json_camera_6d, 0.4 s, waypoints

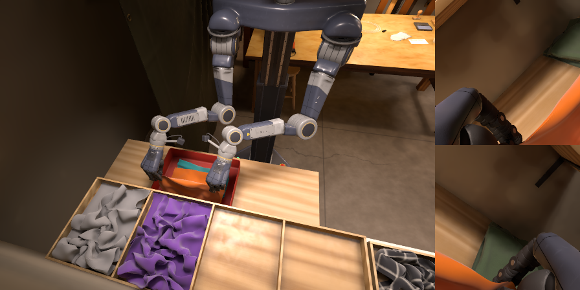R -255 143 951, 0 73 68, -35 64 -68, 0, tips 15 37 124, 25 47 125, 6 48 126, -10 43 56, -22 42 51. L -15 176 898, -1 72 69, 48 -60 64, 0, tips 14 -39 124, 24 -46 124, 6 -47 125, -10 -43 56, -22 -42 51. Base. Camera 1017, -7 -60 -80
{"right": {"position": [-0.255, 0.143, 0.951], "rotation": [0.937, 0.237, -0.257, -0.350, 0.641, -0.683], "gripper": 0.000, "thumb": [0.015, 0.037, 0.124], "index": [0.025, 0.047, 0.125], "middle": [0.006, 0.048, 0.126], "ring": [-0.010, 0.043, 0.056], "little": [-0.022, 0.042, 0.051]}, "left": {"position": [-0.015, 0.176, 0.898], "rotation": [-0.879, -0.340, 0.335, 0.477, -0.605, 0.638], "gripper": 0.000, "thumb": [0.014, -0.039, 0.124], "index": [0.024, -0.046, 0.124], "middle": [0.006, -0.047, 0.125], "ring": [-0.010, -0.043, 0.056], "little": [-0.022, -0.042, 0.051]}, "base": [0.000, 0.000, 0.000]}

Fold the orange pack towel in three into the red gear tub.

{"right": {"position": [-0.243, 0.127, 1.000], "rotation": [0.937, 0.237, -0.259, -0.350, 0.683, -0.642], "gripper": 0.000, "thumb": [0.022, 0.081, 0.099], "index": [0.015, 0.027, 0.113], "middle": [0.004, 0.027, 0.111], "ring": [-0.010, 0.044, 0.056], "little": [-0.021, 0.041, 0.051]}, "left": {"position": [-0.002, 0.160, 0.948], "rotation": [-0.879, -0.342, 0.332, 0.477, -0.641, 0.601], "gripper": 0.000, "thumb": [0.022, -0.082, 0.098], "index": [0.016, -0.027, 0.113], "middle": [0.003, -0.027, 0.111], "ring": [-0.010, -0.043, 0.056], "little": [-0.021, -0.042, 0.051]}, "base": [0.000, 0.000, 0.000]}
